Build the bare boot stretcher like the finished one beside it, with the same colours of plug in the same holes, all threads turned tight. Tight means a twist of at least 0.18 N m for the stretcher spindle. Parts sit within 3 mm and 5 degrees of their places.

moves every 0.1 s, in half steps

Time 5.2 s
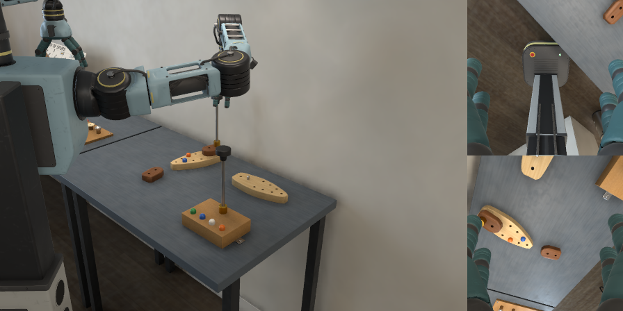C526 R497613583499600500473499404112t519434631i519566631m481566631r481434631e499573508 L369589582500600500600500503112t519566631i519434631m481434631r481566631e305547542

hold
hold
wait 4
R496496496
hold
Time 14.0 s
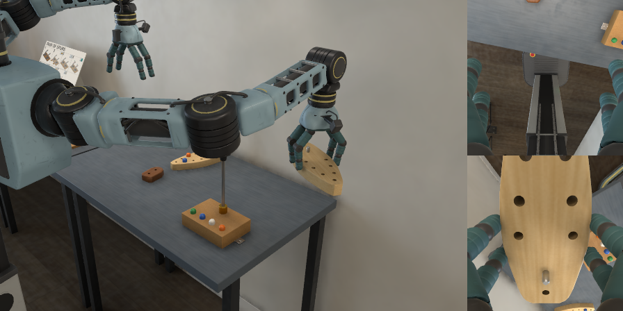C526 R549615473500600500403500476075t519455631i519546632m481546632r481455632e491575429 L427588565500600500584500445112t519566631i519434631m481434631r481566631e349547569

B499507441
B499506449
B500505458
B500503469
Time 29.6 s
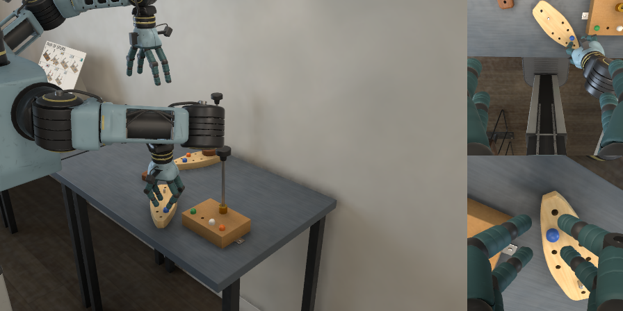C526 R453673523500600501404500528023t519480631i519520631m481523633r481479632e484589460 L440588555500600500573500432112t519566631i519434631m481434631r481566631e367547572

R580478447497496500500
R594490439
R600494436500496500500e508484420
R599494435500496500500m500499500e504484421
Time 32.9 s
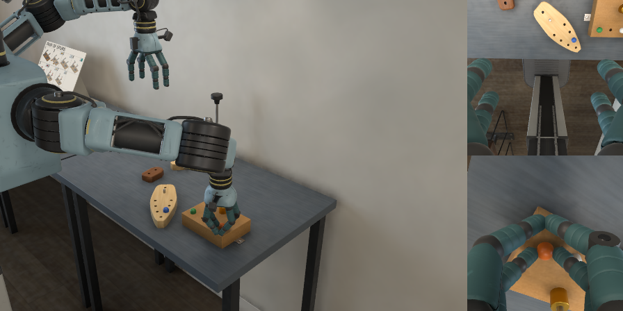C526 R494677499500600500403500522000t519494631i519506631m481515631r481485631e486587432 L440593557500600500574500432094t519554631i519445631m481445631r481555631e366548573

R494444500500498500500 L481594544500494500500t500489500i500511500m500511500r500489500
R484446504500488500500 L479606551500494500500t500489500i500511500m500511500r500489500
R476454510500478500500 L481612552500494500500t500497500i500505500m500505500r500495500
R466470514500466500500 L482614553500494500500t500485500i500523499m500523499r500477499
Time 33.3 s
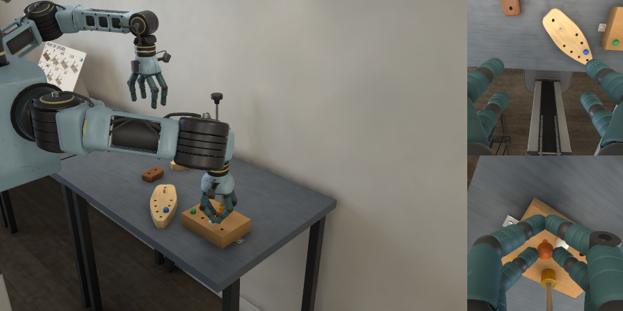C526 R491668500500600500401500514000t519494630i519506630m481515631r481485631e486584429 L437612566499600500576500435074t519545631i519455631m481455631r481545631e362556579

R460488516500460500500 L482616553501494499500t500498500i500503500m500503500r500497500
R456498518500456500500t500501499i500498499m500494498r500505498e504496524 L482614553501492499500t500484498i500522497m500522497r500478497
R454500519500454500500e505492528 L481614552501492499500t500504499i500494499m500494499r500506499
R454500519500454500500i500498499e504496527 L481614552r500506500
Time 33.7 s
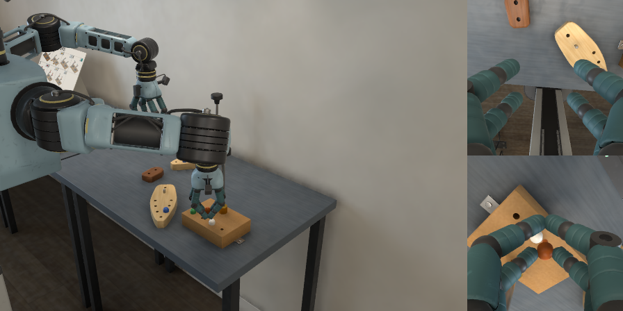C526 R484668503500600500401500487000t519493630i519507630m481515631r481485631e487583432 L435633576499600500579500439053t519536631i519467631m481467631r481533631e360565584

R454500519500454500500t500501500 L481614552500494497500
R454500519500454500500 L482612553500494497500i500494500m500494500
R454502519500454500500 L482614553501492499500
R457502519500456500500t500502499i500497499 L482614553501494499500
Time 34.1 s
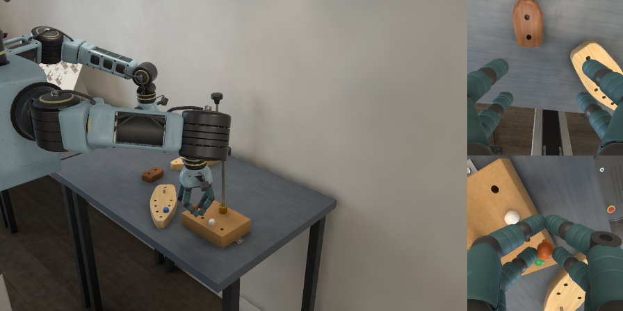C526 R476668506500600500409500459000t519493631i519507630m481515631r481485631e487584436 L432654585500600500581500442067t519541631i519459631m481459631r481541631e358575586

R459502521500456500500 L484612552501494499500
R460502522500454500500 L484608546501494499500
R459500523500454500500 L487600538e516548490
R460500525500454500500 L490582524501496499500e517540489
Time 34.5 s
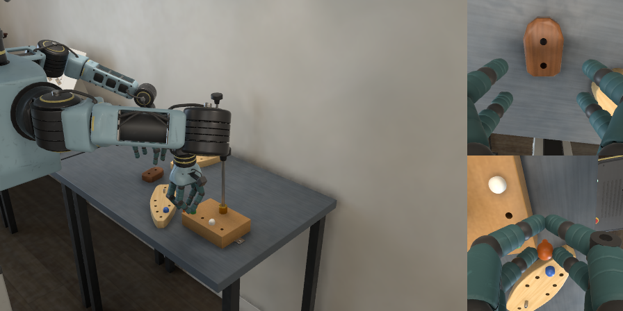C526 R469669511500600500424500435000t519493630i519507630m481515631r481485631e487584442 L429673594500600500583500444067t519541631i519459631m481459631r481541631e359585585

R463502525500456500500 L494562511
R466502528500456500500 L497536503
R467502529500456500500
R466500531500454500500 L499502499
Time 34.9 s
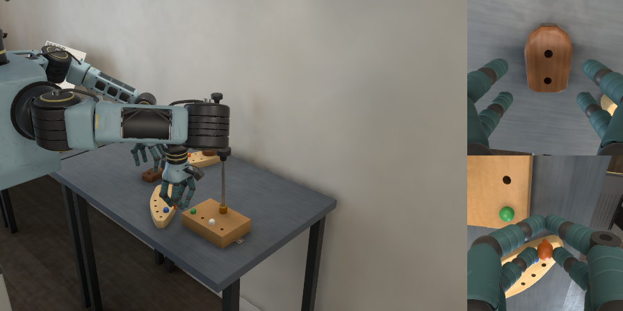C526 R463669516501600500444500417000t519493630i519507630m481515631r481485631e487584449 L429680594500600500583500445067t519541631i519459631m481459631r481541631e361589584

R467500532501454501500
R468500533501454501500e492500547
R471502534500454500500e491498548
R473502535500456500500e491496545
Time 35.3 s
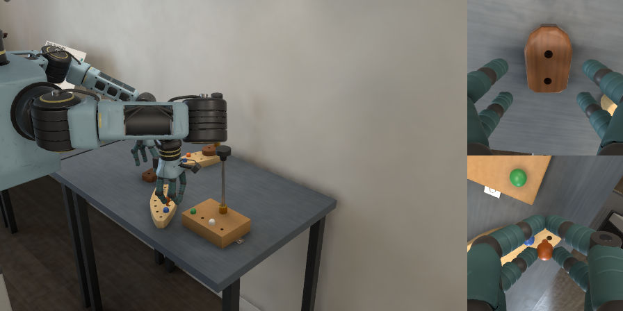C526 R458670522500600500470500405000t519493630i519507630m481515631r481485631e486584456 L429680595500600500583500445067t519541631i519459631m481459631r481541631e361589584

R474500536500456500500
R474500536500456500500
R473500538500454500500
R474502539503454500500
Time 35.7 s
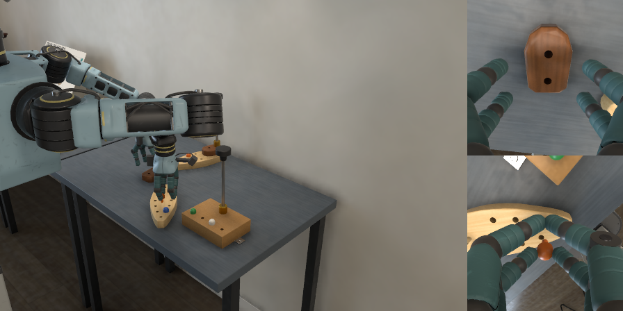C526 R453670529500600499498499400000t519493630i519507630m481515631r481485631e483585465 L429680595500600500583500445067t519541631i519459631m481459631r481541631e361589584

R474502539503454500500
R475500538501456501500
R475502538500456500500
R477512536500458500500
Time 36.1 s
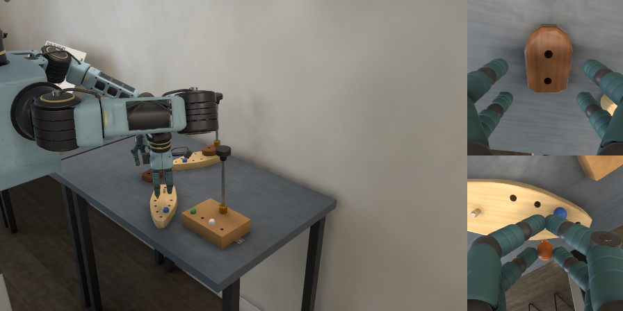C526 R449671536500600499526500403000t519493630i519507630m481515631r481485631e480586472 L429680595500600500583500445067t519541631i519459631m481459631r481541631e361589584

R478524532501462499500
R486534522501474499500
R491538511501486499500
R497528503501494501500
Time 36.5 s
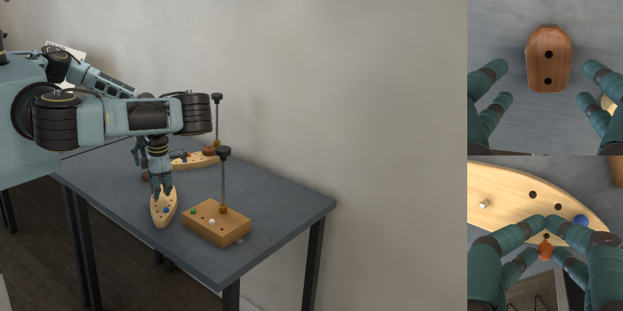C526 R447677540500600500540499408000t519493630i519507630m481515631r481485631e477589477 L429680595500600500583500445067t519541631i519459631m481459631r481541631e361589584

hold
hold
hold
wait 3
R500498497 L499498496
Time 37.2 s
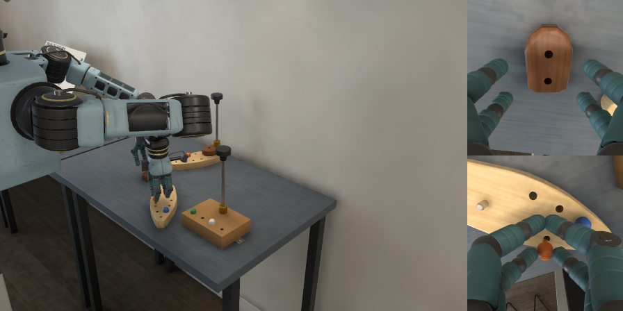C526 R447678540500600500540500408000t519493630i519507630m481515631r481485631e477590477 L429680595500600500583500445067t519541631i519459631m481459631r481541631e361589584

hold
hold
hold
R499504496
R499510493
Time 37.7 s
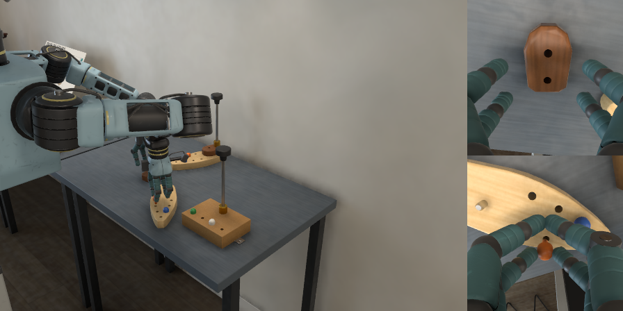C526 R447678540500600500540500408000t519493630i519507630m481515631r481485631e477590477 L429679594500600500583500445067t519541631i519459631m481459631r481541631e361589584

R499516493 L499498499
R499516496
R497512497
hold
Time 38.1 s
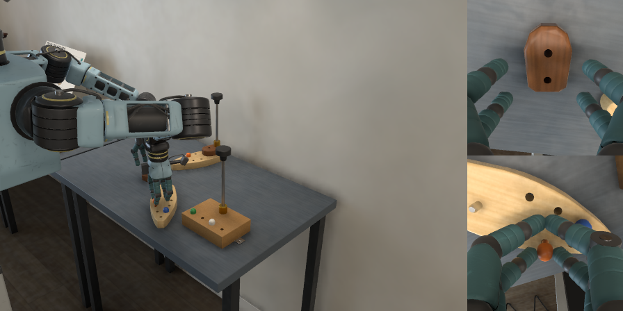C526 R446680539500600500540500408000t519493630i519507630m481515631r481485631e477591477 L429679594500600500583500445067t519541631i519459631m481459631r481541631e361589584

hold
hold
R500502497
R500498497t500498500i500501499m500497499r500504499
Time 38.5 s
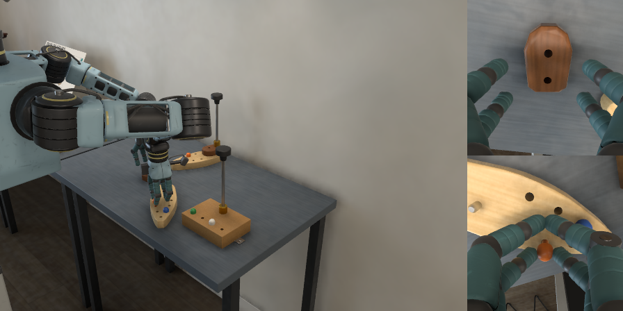C526 R446680539499600500540500408000t519493630i519507630m481515631r481485631e477592477 L429679594500600500583500445067t519541631i519459631m481459631r481541631e361589584

R500486497t500492500i500507500m500501499r500500499
R501476499t500497501i500503501m500499500r500501500
R500476500t500504499i500495499m500494498r500506498
R499484499t500508498i500489497m500490497r500509497
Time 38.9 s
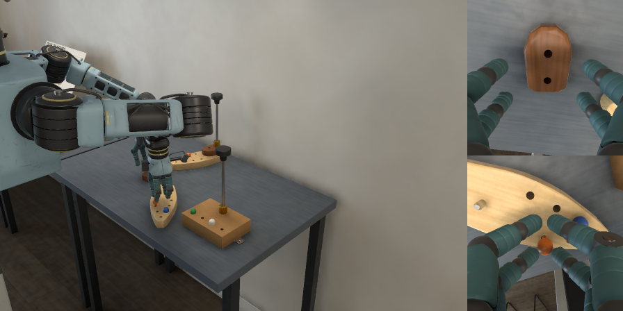C526 R447677539500600500540500408000t519492630i519508630m481513630r481487630e477590477 L429679594500600500583500445067t519541631i519459631m481459631r481541631e361589584

Rt500508497i500489495m500490496r500510496
R499500499t500499500i500501500m500500501r500500501
R500510497t500501500i500499499m500501501r500499501
R500520497t500497502i500504502m500502503r500498503
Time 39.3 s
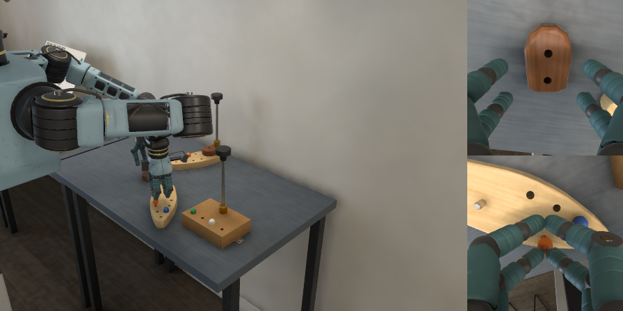C526 R447678539500600500540500408000t519493630i519507630m481509630r481491630e477590477 L429679594500600500583500445067t519541631i519459631m481459631r481541631e361589584

R500524497t500502500i500497499m500498500r500502500
R499526496t500498500i500502501m500501501r500500501
R499530496t500499500m500501501r500499501
R501534496m500502502r500499502
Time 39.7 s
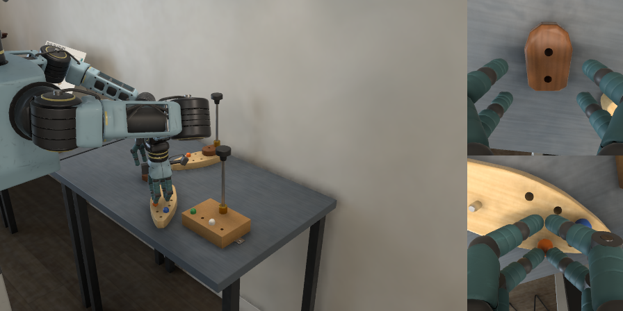C526 R446680539499600500540500408001t519491631i519508631m481509630r481492630e477592477 L429679594500600500583500445067t519541631i519459631m481459631r481541631e361589584

R503534497
R504532496500500497500
Ri500501500m500502502r500498503
R502526493
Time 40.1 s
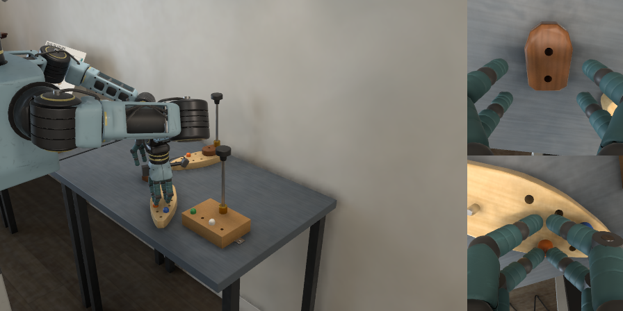C526 R447682539499600500540501409002t519491631i519509631m481509630r481492630e476593477 L429679594500600500583500445067t519541631i519459631m481459631r481541631e361589584

Rm500502503
Rr500497503
hold
Rm500503503r500497503
L504512501
Rr500496504 L507524502
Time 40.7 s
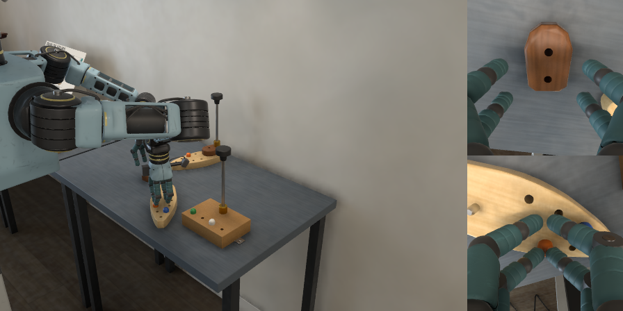C526 R447682539499600500540501409002t519491631i519509631m481508631r481491630e476593477 L429680594500600500583500445067t519541631i519459631m481459631r481541631e362590584

Rm500504503 L507534502
L503538500
L501536499
Rm500504503 L500532500t500493500i500506500m500506500r500495499
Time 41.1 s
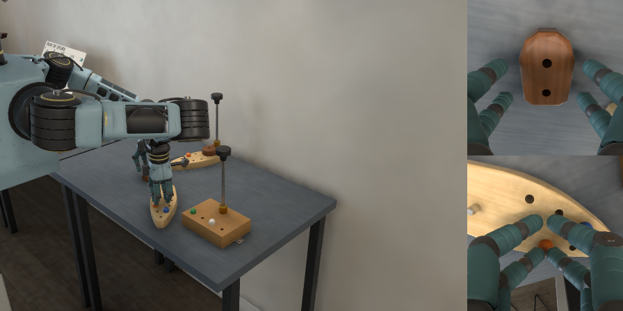C526 R447681539499600500540501409002t519491631i519509631m481509631r481492631e476593477 L429686594500600500583500445067t519541631i519459631m481459631r481541631e364594582

Rr500495503 L501522501t500498500i500503500m500503500r500498499
Rr500494503 L501512499t500493500i500511500m500511500r500490499
Lt500495500i500505500m500505500r500495500
Rm500505503 Li500505500m500505500r500495500
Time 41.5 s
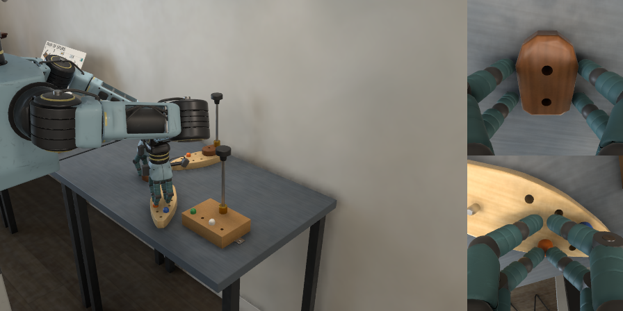C526 R447682539499600500540501409002t519491631i519509631m481508631r481492631e476593477 L429689594500600500583500445053t519535631i519466631m481466631r481535631e365596581

Lt500495500i500504500m500504500r500495500
L501500501i500507499m500507499r500493499
Rr500494504 Lt500490498i500517497m500516497r500485497
Rm500506503 Lt500485497i500525494m500524494r500477495
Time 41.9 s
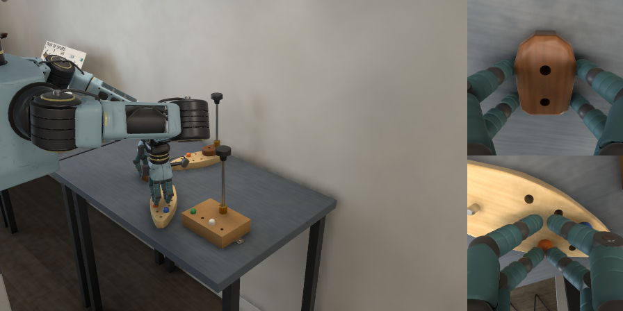C526 R447682539499600500540501409002t519491631i519509631m481508631r481491631e476593477 L430689594500600500583500445049t519533631i519468631m481469631r481531630e365596581

Lm500522494r500478495
hold
Rm500506503r500493503
L503502500
Rr500492503
Rr500492504
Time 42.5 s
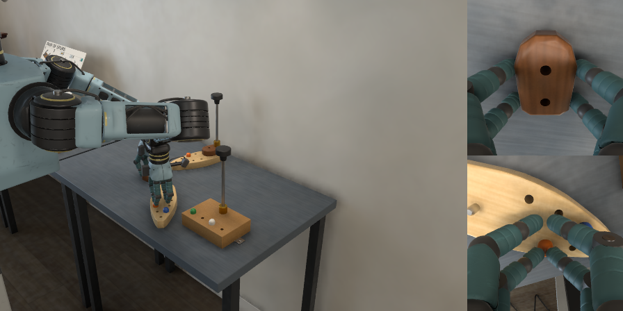C526 R447682539499600500540501408002t519491631i519509631m481508631r481491631e476593477 L430689595500600500583500445048t519532631i519468631m481470631r481531631e365596581

Rm500507503
Rr500492504
hold
R500514494t500488500i500512500m500521502r500478503 L500488500
R500494494t500478500i500522500m500535500r500465501 L500466500
R501466496m500533499r500461500 L503446497500508500500
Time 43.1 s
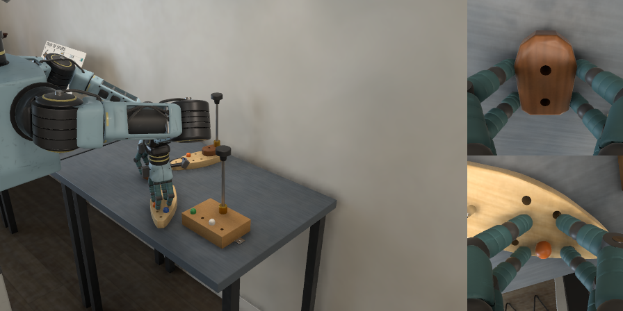C526 R447682539499600500540500408029t519476631i519522631m481530633r481470633e476593477 L430686595500600500583500445048t519532631i519468631m481470631r481531631e364595582

R501432496500498497500m500511498r500482498 L503436489500518500500
R509414492501490499500m500497499r500501498e516448485 L503444480500530500500
R524410488500478500500i500502500m500492499r500510499 L505464476500538500500
R541408485500468500500m500494500r500510500 L507482476500542500500
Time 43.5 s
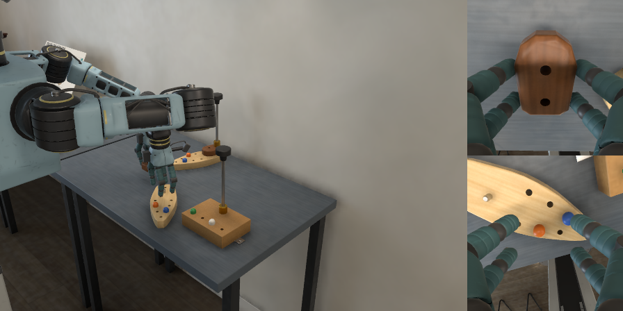C526 R450667538500600501548500412046t519469631i519531631m481533631r481464631e479585474 L431678592501600500572500430048t519532631i519468631m481470631r481531631e362589584

R554408484500462500500r500506500 L510494476500544500500
R558406482500458500500 L512496475500544500500
R557406481497456500500 L510494473500546500500
R555404480497454500500 L507494473500546500500
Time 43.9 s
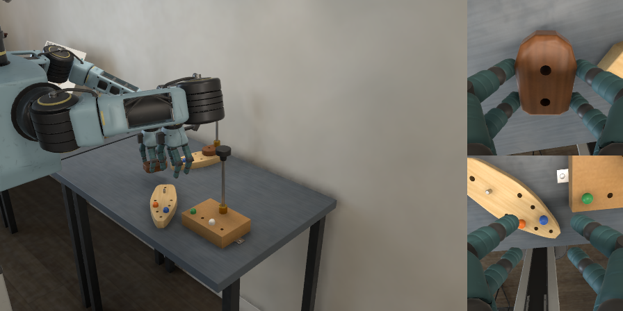C526 R460650535500600500569500427046t519469631i519531631m481531631r481468631e483577465 L433677588500600500549500413048t519532631i519468631m481470631r481531631e363589583

R555404480497456500500 L506494475500546500500
R557404481500456500500 L507494476500544500500
R557406481500456500500 L509494475500544500500
R557406481500456500500 L509494475500544500500
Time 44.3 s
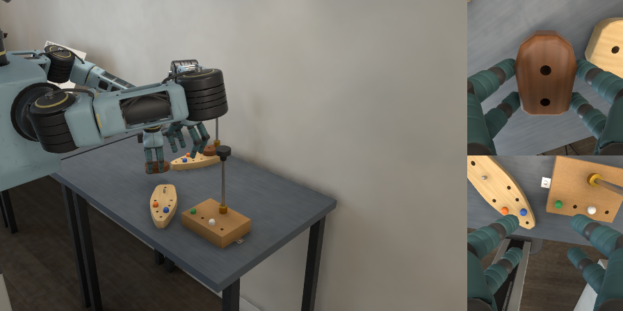C526 R471633532500600501586501449046t519469631i519531631m481531631r481468631e485571457 L435676584500600500524500403048t519532631i519468631m481470631r481531631e365589583

R557408481499456499500 L509496475500544500500
R560418481499456499500 L507494476500544500500
R565438478499456499500 L507494476500544500500e514494492
R574466476499456499500 L507494476500546500500
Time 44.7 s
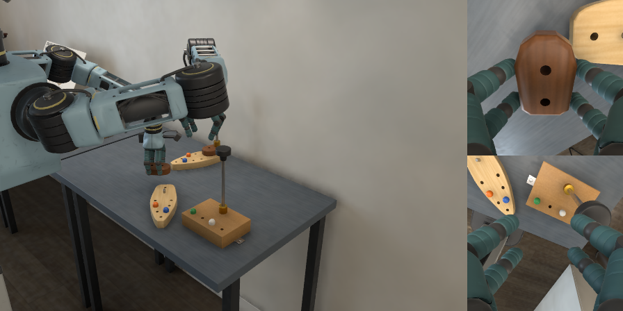C526 R482619528500600500597500474046t519469631i519531631m481531631r481468631e485567452 L437675579500600500496500400048t519532631i519468631m481470631r481531631e367588582

R584494472499456499500 L509494475500546500500
R578518474500464500500 L509494475500544500500
R553534482500476500500 L507494476500544500500
R526534489 L507494476500544500500
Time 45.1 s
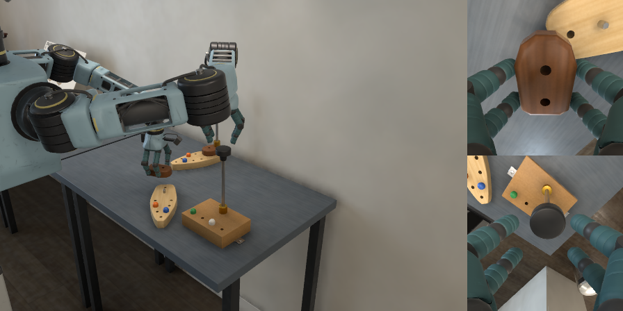C526 R495623525499600500600501494046t519469631i519531631m481531631r481468631e486569448 L439674575500600500468500405048t519532631i519468631m481470631r481531631e369587580

R507520496500494497500 L507494476500546500500
L507494476499546499500
L506494475499544499500
L506496475500544500500
